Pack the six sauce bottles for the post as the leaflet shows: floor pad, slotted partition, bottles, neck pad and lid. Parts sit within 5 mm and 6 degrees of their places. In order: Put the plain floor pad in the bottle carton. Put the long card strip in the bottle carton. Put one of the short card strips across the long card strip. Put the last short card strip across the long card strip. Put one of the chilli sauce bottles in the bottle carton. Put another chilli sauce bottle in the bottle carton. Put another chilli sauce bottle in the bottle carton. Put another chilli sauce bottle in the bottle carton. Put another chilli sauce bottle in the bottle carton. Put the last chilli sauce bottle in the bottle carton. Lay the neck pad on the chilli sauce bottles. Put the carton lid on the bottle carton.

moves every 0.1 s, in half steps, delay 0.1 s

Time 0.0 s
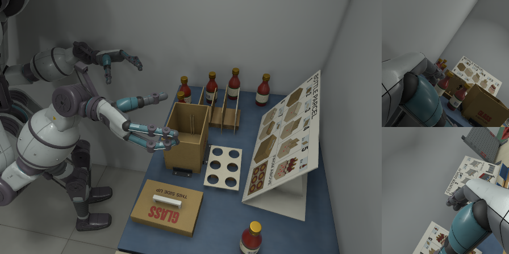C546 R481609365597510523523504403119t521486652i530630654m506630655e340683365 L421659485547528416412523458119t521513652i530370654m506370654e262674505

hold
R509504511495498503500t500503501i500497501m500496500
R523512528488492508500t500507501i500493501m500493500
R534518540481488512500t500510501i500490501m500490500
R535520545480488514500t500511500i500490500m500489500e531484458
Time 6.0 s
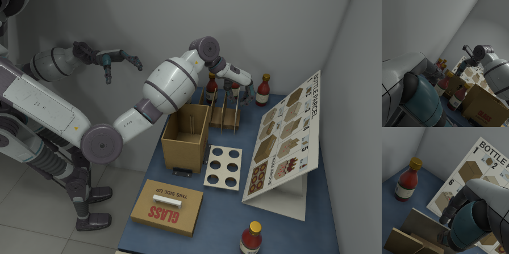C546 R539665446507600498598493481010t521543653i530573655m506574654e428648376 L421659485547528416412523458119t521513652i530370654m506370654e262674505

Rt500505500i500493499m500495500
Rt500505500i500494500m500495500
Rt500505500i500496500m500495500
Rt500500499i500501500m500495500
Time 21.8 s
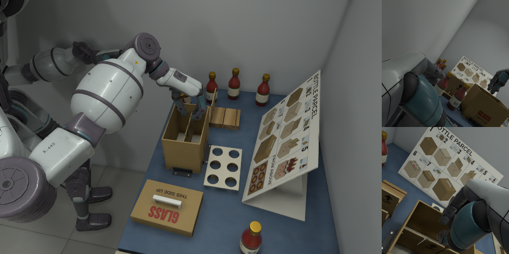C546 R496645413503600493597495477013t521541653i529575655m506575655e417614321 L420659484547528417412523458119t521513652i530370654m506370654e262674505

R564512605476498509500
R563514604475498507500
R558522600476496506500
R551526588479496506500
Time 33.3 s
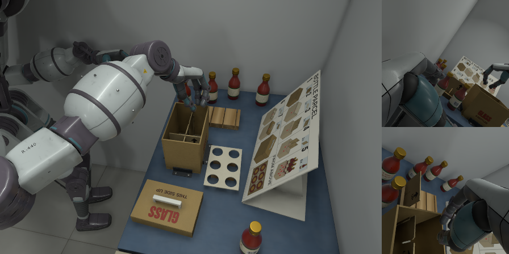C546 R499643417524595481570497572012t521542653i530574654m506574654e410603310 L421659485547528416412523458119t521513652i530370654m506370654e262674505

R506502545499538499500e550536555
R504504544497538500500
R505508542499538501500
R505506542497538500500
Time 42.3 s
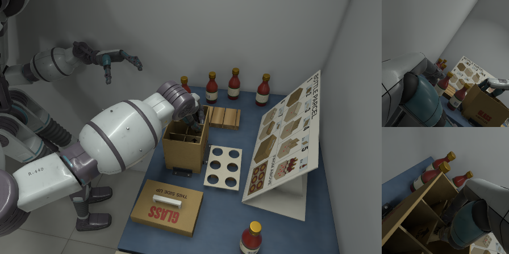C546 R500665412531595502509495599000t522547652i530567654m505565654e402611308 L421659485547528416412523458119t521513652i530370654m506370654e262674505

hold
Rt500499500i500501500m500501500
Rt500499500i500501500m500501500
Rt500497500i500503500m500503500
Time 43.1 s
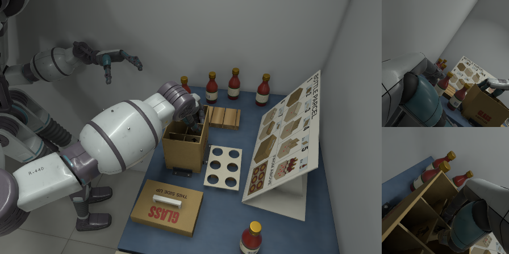C546 R500665412531595502509495599009t521542653i530572654m505571654e402610308 L421659485547528416412523458119t521513652i530370654m506370654e262674505

R500470500
R500440500
R501414496t500501500
R505410483500504500500t500499500i500501500m500502500
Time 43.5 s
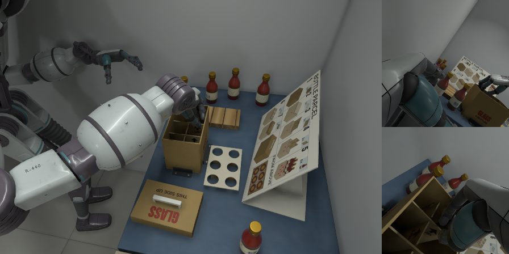C546 R500654411531595501509495599009t522543653i530573654m505573654e403607307 L421659485547528416412523458119t521513652i530370654m506370654e262674505

R517434448500512500500
R527472415499520501500
R535496397496526502500i500501501
R535500397496526502500t500499501
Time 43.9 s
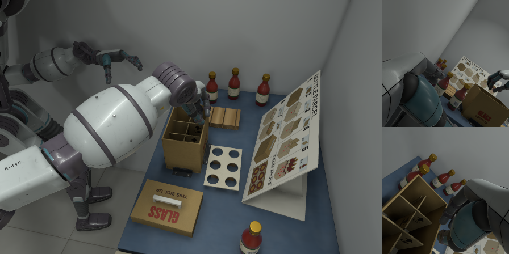C546 R506646394530595495524497597012t521542653i530574655m505575654e399600302 L421659485547528416412523458119t521513652i530370654m506370654e262674505

R535502397496526502500e472464475
R535500397497526500500
R535498397497526500500
R533502396496526502500
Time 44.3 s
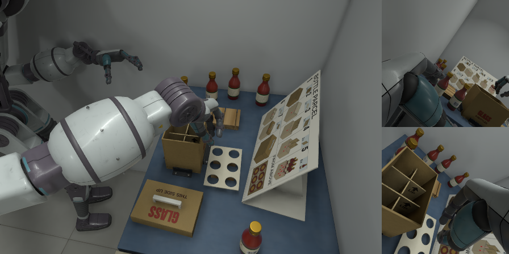C546 R512646375528595489539499592013t521541654i530574655m505575654e393594297 L421659485547528416412523458119t521513652i530370654m506370654e262674505

R535500397496526499500
R536498396496526499500
R535500397496524499500
R535500397496524502500
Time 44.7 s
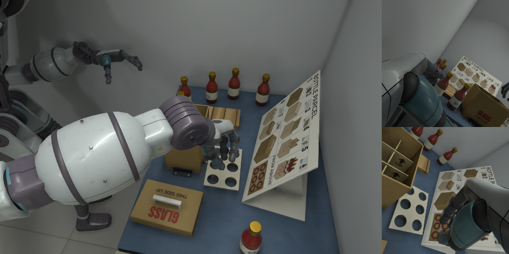C546 R520646353525595482555501583013t521541654i530574655m505575654e391590295 L421659485547528416412523458119t521513652i530370654m506370654e262674505

R535500397496526502500
R535500400494526500500
R533500406496524499500
R529500416496522499500e504496501
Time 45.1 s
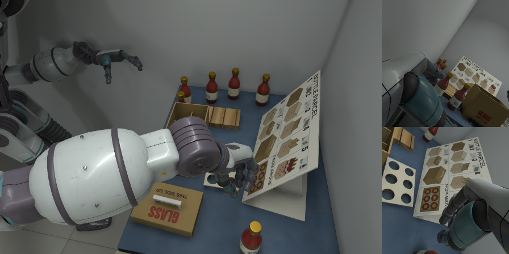C546 R527646332520595476569504572013t521541654i530574655m505575654e391590295 L421659485547528416412523458119t521513652i530370654m506370654e262674505

R525498426496518499500e509496502
R523498435496516499500e510498504
R520500441497516500500
R519500445497514500500
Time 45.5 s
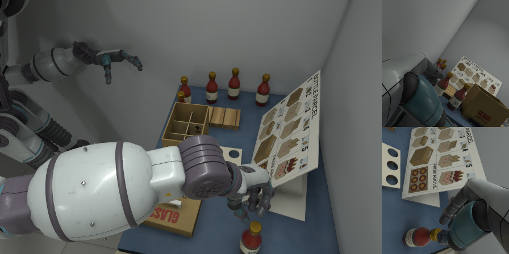C546 R531646318517595472577505563013t521541654i530574655m505575654e393590296 L421659485547528416412523458119t521513652i530370654m506370654e262674505

R512502465497508500500
R505500488
hold
hold
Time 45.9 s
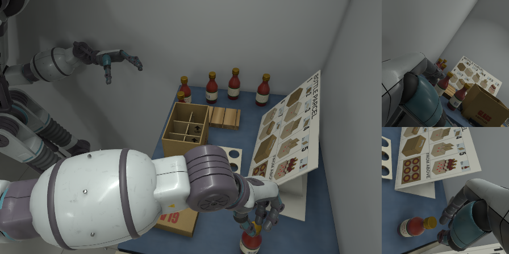C546 R533646313515594471580506560013t521541654i530574655m505575654e394591297 L421659485547528416412523458119t521513652i530370654m506370654e262674505

hold
R505510507t500499500i500501500m500501501
R507518514t500496500i500505500m500504501
R508524518t500492499i500508499m500508500
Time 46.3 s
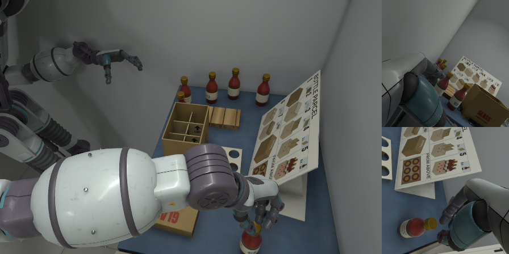C546 R534648315515594471580506560016t521540654i530576655m505576655e395592298 L421659485547528416412523458119t521513652i530370654m506370654e262674505

R507520517t500490500i500510500m500510500
R505520512t500491500i500509500m500509500
R503520508
R502518504
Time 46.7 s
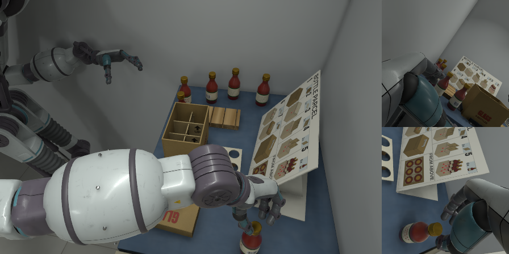C546 R535652317515594471580506560038t521529653i530587655m505587655e396594299 L421659485547528416412523458119t521513652i530370654m506370654e262674505

R500518503
R500518500
R500518500
R500516500
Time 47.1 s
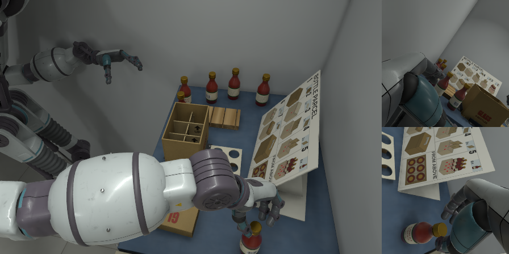C546 R535656317515594471580506560038t521529653i530587655m505587655e396595299 L421659485547528416412523458119t521513652i530370654m506370654e262674505

R500514500
R500510500
hold
hold
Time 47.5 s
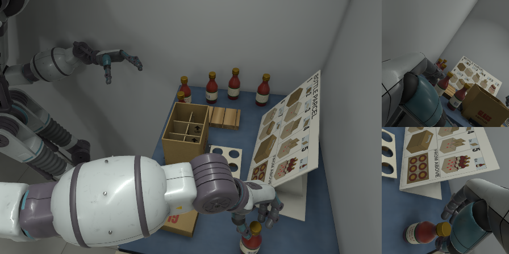C546 R535658317515594471580506560038t521529653i530587655m505587655e396596299 L421659485547528416412523458119t521513652i530370654m506370654e262674505

hold
Rt500506500i500496500m500496500
Rt500507500i500495500m500494500
Ri500495500
Rt500501500i500494500m500494500
Rt500499500i500495500m500494500
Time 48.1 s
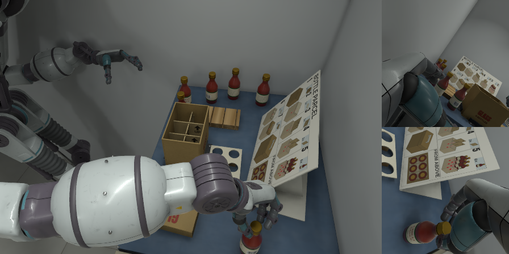C546 R535658317515594471580506560027t521535653i530582655m505582655e396596299 L421659485547528416412523458119t521513652i530370654m506370654e262674505

Ri500494500m500494500
Ri500499500m500494500
Rm500494500
Rm500494500
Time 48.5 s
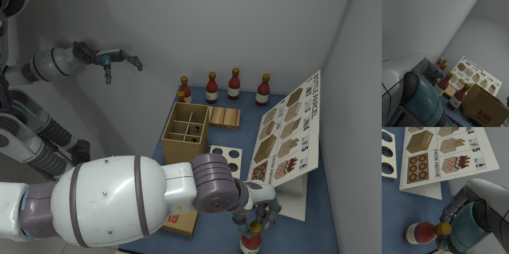C546 R535658318515594471580506560023t521533654i530579655m505574655e396596299 L421659485547528416412523458119t521513652i530370654m506370654e262674505

Rt501506499i500495499m501498499
Rt502517496i500489497m501496497
Rt502526492i500484495m501493496
R499494501t502526492i499484494m500492496
R496484504t501519495i499487496m500494497
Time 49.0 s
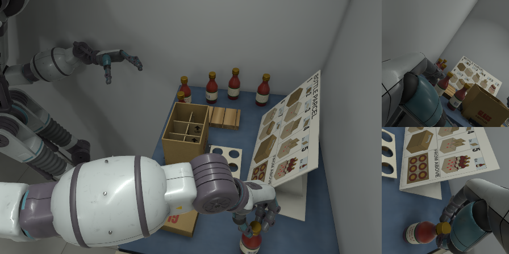C546 R535658318515594471580506560019t522535653i530577655m506573655e396596299 L421659485547528416412523458119t521513652i530370654m506370654e262674505

R491470513t501520495i499486496m500493497
R482458527t502522494i500484495m501492497
R473448543t502525492i499482494m501491496
R465440555t502526491i499482493
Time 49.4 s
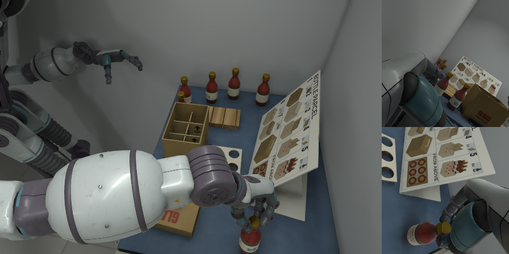C546 R532652321516594471580506560019t521536653i530577655m506573655e393592297 L421659485547528416412523458119t521513652i530370654m506370654e262674505

R459436565
R452438575
R448442580
R447442581
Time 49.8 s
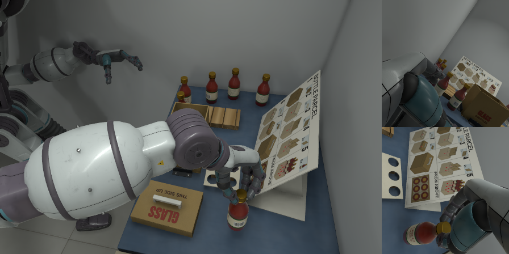C546 R522638337516594470580505560019t522536653i530578655m506572655e389586294 L421659485547528416412523458119t521513652i530370654m506370654e262674505

R447442581
R446444583501500501500
R447444581
R447442581e503486500
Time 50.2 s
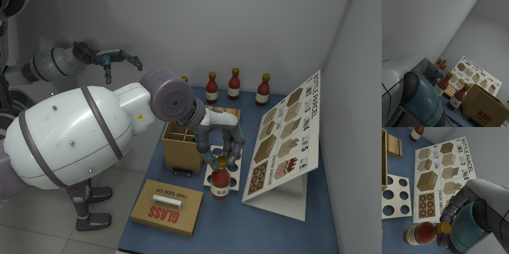C546 R512628352516594471580505560019t521536653i530578655m506573655e387582292 L421659485547528416412523458119t521513652i530370654m506370654e262674505

R448442582
R448442582
R447450584
R447454584
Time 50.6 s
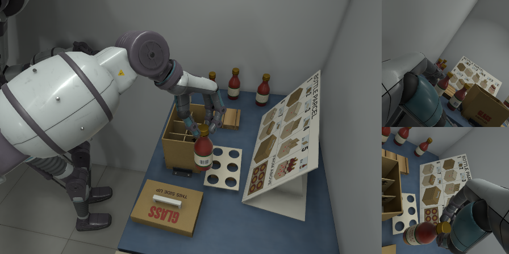C546 R501616368516594471580505560019t521536653i530578655m506572655e389582293 L421659485547528416412523458119t521513652i530370654m506370654e262674505

R446464585
R446476585
R449488578
R457500566
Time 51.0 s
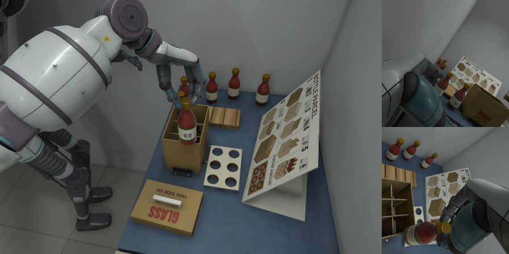C546 R489610387516594471580505560019t522536653i530578655m506572655e395586297 L421659485547528416412523458119t521513652i530370654m506370654e262674505

R468506552
R477508538
R484506524
R494506510e504498501
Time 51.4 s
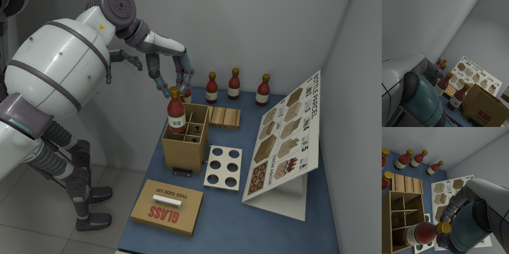C546 R484611396516594471580505560019t522536653i530578655m506573655e400589300 L421659485547528416412523458119t521513652i530370654m506370654e262674505

R499504501
hold
hold
hold
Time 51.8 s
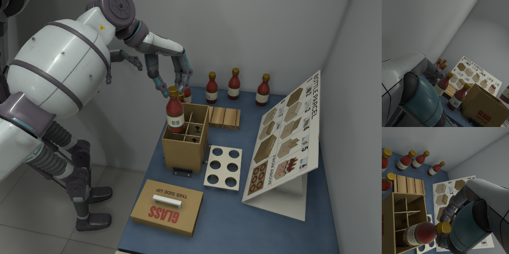C546 R483612396516594471580505560019t521536653i530578655m506572655e400588299 L421659485547528416412523458119t521513652i530370654m506370654e262674505

R492516491504500498500
R486534482507500498500
R483548483
R488550489
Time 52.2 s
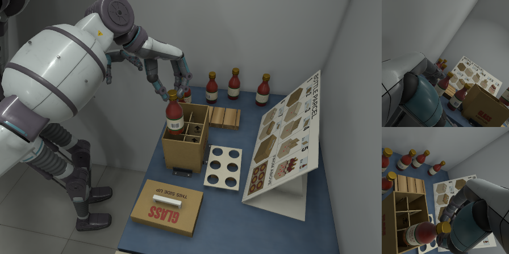C546 R481618394516595474580503560019t521536653i530578655m506573655e393586296 L421659485547528416412523458119t521513652i530370654m506370654e262674505

R496552496
R500552500
R500558500
R500564500
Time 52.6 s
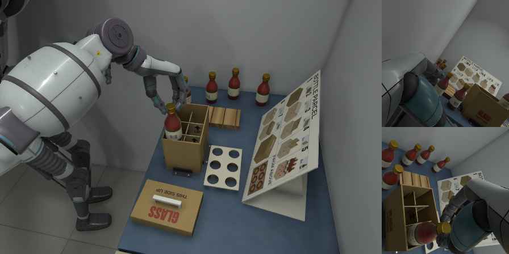C546 R481628393516595474580503560019t522536653i530578655m506572655e390587294 L421659485547528416412523458119t521513652i530370654m506370654e262674505

R503572500500500503500
R504578501499500504500
R506578502
R504570504499500501500
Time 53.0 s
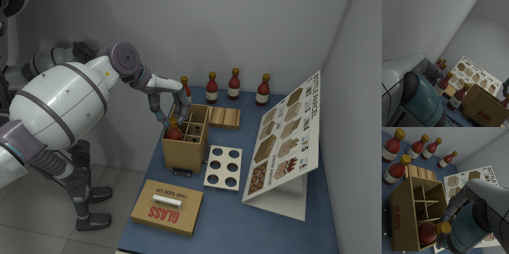C546 R482646393514595474580505560019t521536653i530578655m506573655e390592295 L421659485547528416412523458119t521513652i530370654m506370654e262674505

R504550501499500501500
R500534500
R499516501
hold
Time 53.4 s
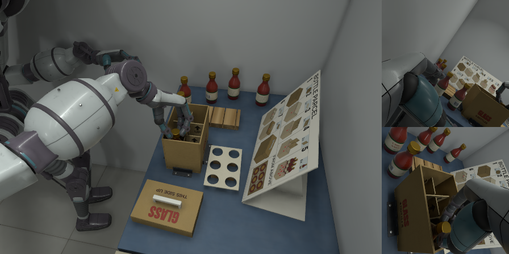C546 R482654393513595473580506560019t522536653i530578655m506572655e390595296 L421659485547528416412523458119t521513652i530370654m506370654e262674505

hold
hold
R499500499t501513497i500490497m500495498
Rt501500500i500499500m500499500
R500498500t500499500i500501500m500501500
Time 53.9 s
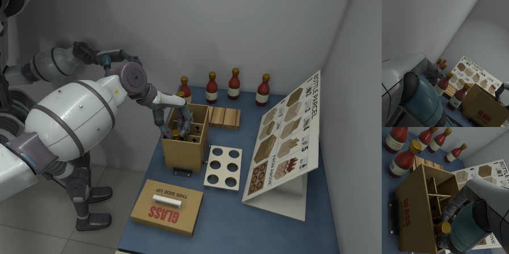C546 R482655393513595473580506560020t522535653i530578655m505573655e390595296 L421659485547528416412523458119t521513652i530370654m506370654e262674505

hold
Rt499500500i500501500m500501500
Rm500501500
Rt499496499i500505499m500506499
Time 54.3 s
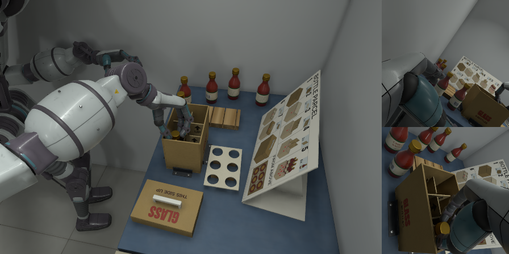C546 R482654393513595473580506560024t522533653i530580655m506574655e390595296 L421659485547528416412523458119t521513652i530370654m506370654e262674505

Rm500509499
Ri500503500
Rt499497500
R500484500t499497501i500499500
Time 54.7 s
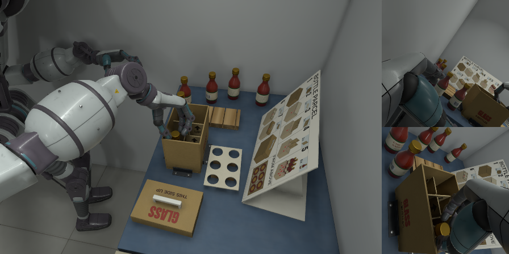C546 R482654394513595473580506560032t522531652i530584655m505583654e390595296 L421659485547528416412523458119t521513652i530370654m506370654e262674505

R499458501
R501446523500506497500
R504460559502514494500t500501500e549538535
R504484592502522494500t501503500e575572561
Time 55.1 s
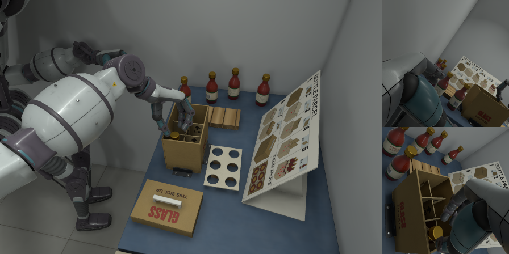C546 R482647396514595473581505558034t521528653i530583654m505583654e395597299 L421659485547528416412523458119t521513652i530370654m506370654e262674505

R508500606502526491500t501504500
R507508610501526490500
R505510609501526490500t500502500
R505508609501526490500
